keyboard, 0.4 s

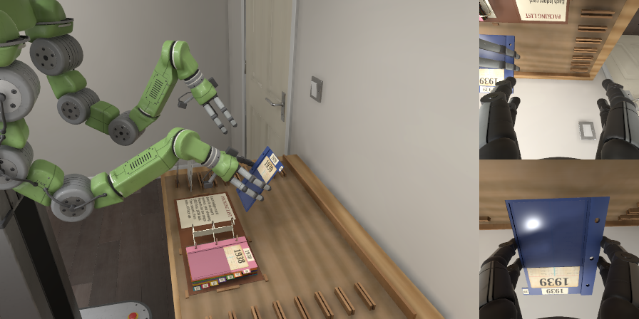R 43 533 888, 79 58 20, -24 0 97, 121, tips 19 -69 147, 18 68 147, -18 68 147, -18 -68 147. L -57 405 1069, 52 84 13, -25 0 97, 126, tips 18 75 146, 18 -76 146, -18 -75 146, -18 75 146. Base. Camera 719, -1 46 89, 100 1 0

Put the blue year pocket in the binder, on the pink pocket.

R> a22 f20 s57 k4 j15 x15 L> a77 f33 w33 k2 j6
